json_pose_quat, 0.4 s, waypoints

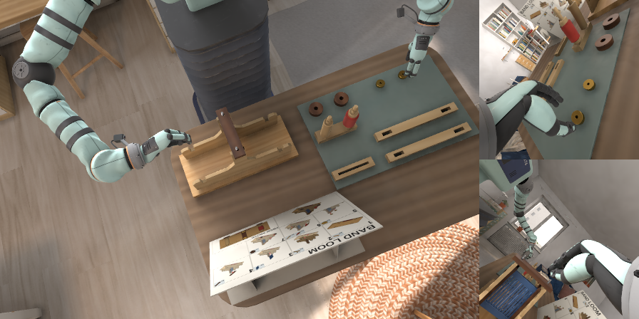R 439 -207 281, -1 71 -70, 0 70 71, 0, tips 12 36 104, 19 42 106, 4 41 105. L 390 508 72, 0 0 -100, -87 50 0, 42, tips 13 -12 104, 18 -66 105, 4 -67 105. Base. Camera 822 -115 1117, -32 2 -95, 36 93 -10
{"right": {"position": [0.439, -0.207, 0.281], "rotation": [0.003, 0.001, -0.923, -0.384], "gripper": 0.000, "thumb": [0.012, 0.036, 0.104], "index": [0.019, 0.042, 0.106], "middle": [0.004, 0.041, 0.105]}, "left": {"position": [0.390, 0.508, 0.072], "rotation": [0.001, -0.501, 0.866, -0.001], "gripper": 0.042, "thumb": [0.013, -0.012, 0.104], "index": [0.018, -0.066, 0.105], "middle": [0.004, -0.067, 0.105]}, "base": [0.000, 0.000, 0.000]}

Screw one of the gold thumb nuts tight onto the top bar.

{"right": {"position": [0.439, -0.208, 0.281], "thumb": [0.012, 0.038, 0.103], "index": [0.018, 0.041, 0.105], "middle": [0.003, 0.040, 0.105]}, "left": {"position": [0.390, 0.508, 0.052], "rotation": [-0.003, -0.501, 0.866, -0.002], "gripper": 0.037, "thumb": [0.013, -0.016, 0.104], "index": [0.018, -0.064, 0.105], "middle": [0.004, -0.065, 0.105]}}
